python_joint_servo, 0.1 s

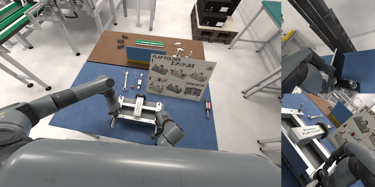R joints -32 22 -43 118 -29 -45 38, 327 -94 88, 5 1 -100, 98 21 5, 2, tips 15 34 123, 25 60 124, 6 45 63, -14 43 56. L joints 25 51 -54 101 91 -85 -106, 360 185 88, -5 -3 -100, 84 53 -6, 2, tips 15 -34 123, 25 -59 126, 6 -45 64, -13 -42 57. Torso joints 890. Base. Head 4 60. Camera 116 5 778, 50 3 -87, 7 -100 0
right.servo_j([-0.561, 0.382, -0.753, 2.059, -0.507, -0.791, 0.663])
right.gripper.move(0.002)
right.move_thumb(0.015, 0.034, 0.123)
right.move_index(0.025, 0.060, 0.124)
right.move_middle(0.006, 0.045, 0.063)
right.move_ring(-0.014, 0.043, 0.056)
left.servo_j([0.438, 0.890, -0.942, 1.758, 1.587, -1.485, -1.852])
left.gripper.move(0.002)
left.move_thumb(0.015, -0.034, 0.123)
left.move_index(0.025, -0.059, 0.126)
left.move_middle(0.006, -0.045, 0.064)
left.move_ring(-0.013, -0.042, 0.057)
torso.move(0.890)
base.move(0.000, 0.000, 0.000)
head.move(0.069, 1.048)

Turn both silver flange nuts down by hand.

right.servo_j([-0.559, 0.384, -0.751, 2.060, -0.499, -0.795, 0.658])
right.gripper.move(0.001)
right.move_thumb(0.014, 0.033, 0.123)
right.move_middle(0.006, 0.045, 0.064)
right.move_ring(-0.013, 0.043, 0.056)
left.servo_j([0.441, 0.886, -0.943, 1.756, 1.584, -1.485, -1.851])
left.gripper.move(0.001)
left.move_thumb(0.015, -0.033, 0.123)
left.move_index(0.025, -0.060, 0.126)
left.move_middle(0.006, -0.044, 0.065)
